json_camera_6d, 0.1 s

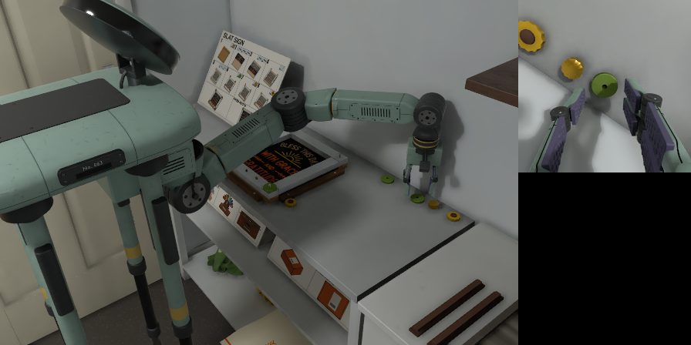R 441 39 1364, 9 78 62, -97 -8 25, 49. Base. Camera 848, -5 -83 -55
{"arm": {"position": [0.441, 0.039, 1.364], "rotation": [-0.244, 0.622, -0.744, -0.965, -0.084, 0.247], "gripper": 0.049}, "base": [0.000, 0.000, 0.000]}

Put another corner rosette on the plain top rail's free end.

{"arm": {"position": [0.443, 0.053, 1.371], "rotation": [-0.245, 0.622, -0.744, -0.965, -0.084, 0.247], "gripper": 0.049}, "base": [0.000, 0.000, 0.000]}
